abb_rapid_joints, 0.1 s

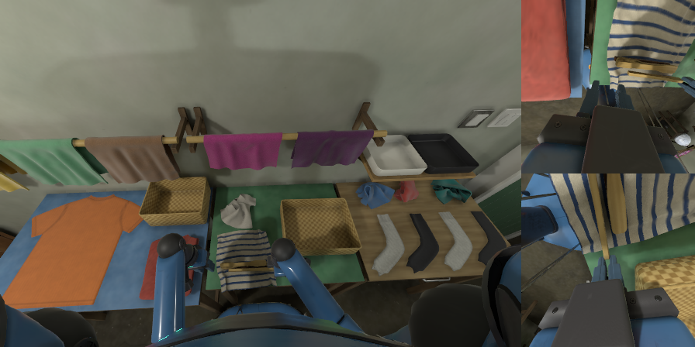R joints -31 -16 109 0 -93 -59, 300 -84 829, 0 0 -100, 100 -1 0, 8. L joints 7 -19 120 15 -105 -3, 304 187 882, -5 -26 -97, 1 -97 26, 33. Torso joints 765. Base. Head -3 52. Camera 106 -4 1684, 62 -3 -78, -5 -100 0
T_ROB_R: MoveAbsJ [-30.9,-15.8,109.4,-0.2,-93.4,-58.7], vmax, fine, tool0;
T_ROB_R: g_MoveTo 7.9;
T_ROB_L: MoveAbsJ [6.9,-19.0,119.9,14.9,-105.0,-3.4], vmax, fine, tool0;
T_ROB_L: g_MoveTo 32.6;
Set_torso [764.8];
Set_base [0.0,0.0,0.0];
Set_head [-3.0,51.6];

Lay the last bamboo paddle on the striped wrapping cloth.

T_ROB_R: MoveAbsJ [-34.2,-14.1,107.0,0.1,-92.8,-55.4], vmax, fine, tool0;
T_ROB_R: g_MoveTo 0.0;
Set_base [-0.1,0.0,0.0];
